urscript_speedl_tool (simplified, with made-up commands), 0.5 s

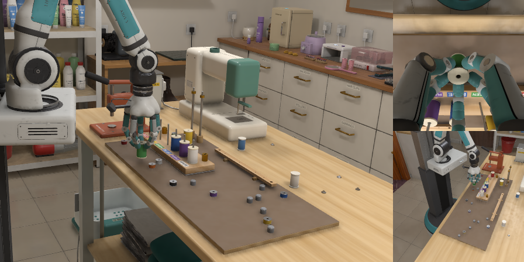R -139 533 1524, 0 100 0, 42 0 91, 27, tips 0 -21 147, 21 -7 148, 12 17 147, -13 18 147, -21 -6 148. Camera 1410, 2 31 95, 100 -5 0

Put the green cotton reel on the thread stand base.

speedl(in_tool([-0.030, 0.153, -0.129, 0.00, 0.00, -0.07]), a=5)
rq_move(238)
set_thumb([0.000, 0.015, -0.007])
set_index([-0.018, 0.006, -0.011])
set_middle([-0.011, -0.014, -0.011])
set_ring([0.010, -0.015, -0.010])
set_little([0.018, 0.006, -0.011])
